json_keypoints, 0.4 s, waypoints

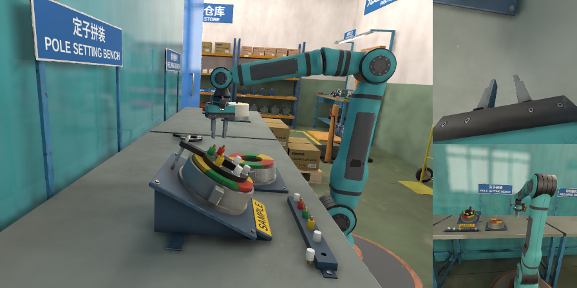R 537 135 85, -2 2 -100, 77 64 0, 35. Base. Camera 139 1193 321, 35 -91 -23, -93 -37 6
{"arm": {"points": [538.6, 132.6, 205.2, 515.4, 117.4, 85.2, 558.0, 152.5, 85.2]}, "base": [0.0, 0.0, 0.000]}

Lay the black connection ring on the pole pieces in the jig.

{"arm": {"points": [673.1, 42.8, 196.5, 658.8, 19.2, 76.5, 685.5, 67.5, 76.5]}, "base": [0.1, 0.0, 0.000]}
